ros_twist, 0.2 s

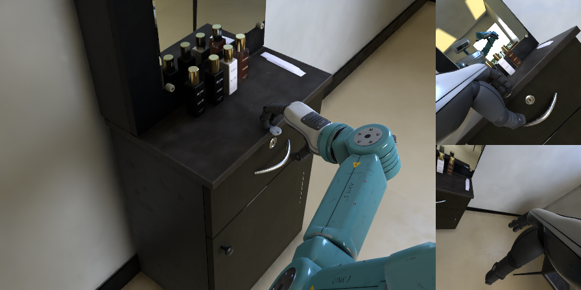R 583 -93 829, 0 0 -100, 100 0 0, 96, tips 15 -12 123, 21 106 124, 4 106 125. L 720 262 549, 43 30 -85, -70 -48 -52, 64, tips 15 -8 124, 21 -88 126, 4 -86 125. Camera 47 436 1186, 72 -6 -69, -9 -100 -2

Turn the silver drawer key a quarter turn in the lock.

right_twist: {linear: {x: 0.000, y: 0.000, z: 0.000}, angular: {x: 0.00, y: 0.00, z: 0.00}}
right_gripper: {position: 0.096}
right_thumb: {thumb_x: 0.000, thumb_y: 0.000, thumb_z: 0.000}
right_index: {index_x: 0.000, index_y: 0.000, index_z: 0.000}
right_middle: {middle_x: 0.000, middle_y: 0.000, middle_z: 0.000}
left_twist: {linear: {x: 0.010, y: 0.005, z: 0.004}, angular: {x: 0.04, y: -0.08, z: 0.00}}
left_gripper: {position: 0.058}
left_thumb: {thumb_x: 0.000, thumb_y: -0.016, thumb_z: 0.000}
left_index: {index_x: 0.000, index_y: 0.012, index_z: 0.000}
left_middle: {middle_x: 0.000, middle_y: 0.005, middle_z: 0.000}
